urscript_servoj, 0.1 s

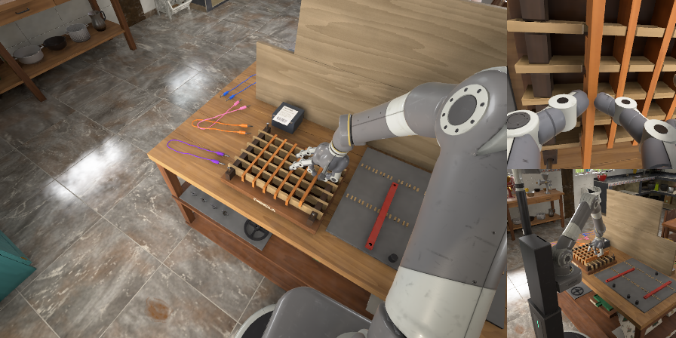R joints -6 40 18 105 -15 34 -70, 586 238 115, 8 17 -98, 6 98 18, 4, tips 0 -15 175, 30 94 177, 0 13 177, -30 99 175. Torso joints 832. Base. Camera 4 193 872, 52 28 -81, 48 -88 0
servoj([-0.1121, 0.6916, 0.3108, 1.8292, -0.2680, 0.5959, -1.2152])
rq_move(248)
set_thumb([0.000, -0.015, 0.175])
set_index([0.030, 0.094, 0.177])
set_middle([0.000, 0.013, 0.177])
set_ring([-0.030, 0.099, 0.175])
set_torso([0.832])
set_base([0.000, 0.000, 0.0000])

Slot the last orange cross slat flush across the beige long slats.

servoj([-0.1284, 0.7077, 0.2953, 1.8306, -0.2741, 0.5724, -1.1966])
rq_move(255)
set_thumb([0.000, -0.002, 0.169])
set_middle([0.000, -0.007, 0.168])
set_base([0.000, 0.000, 0.0001])
